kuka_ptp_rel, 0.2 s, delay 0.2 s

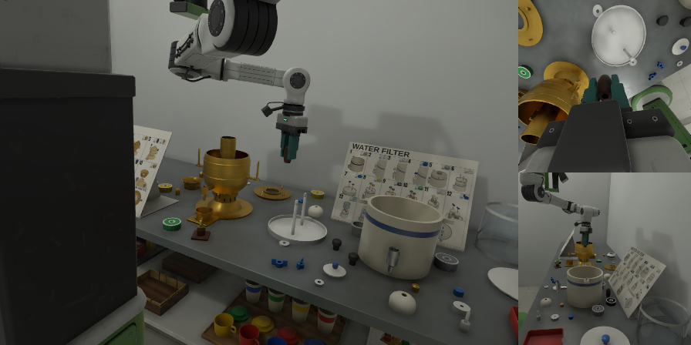R joints -62 81 101 122 -76 -86 -32, 665 0 246, 0 -1 -100, -50 -87 1, 25. Torso joints 508. Base. Camera -268 -353 469, 86 42 -28, 45 -89 9

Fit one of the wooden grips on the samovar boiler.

PTP_REL {A1 -5.06, A2 -0.76, A3 -1.34, A4 -1.74, A5 -0.19, A6 -1.20, A7 6.96}
GRIP(0.1)
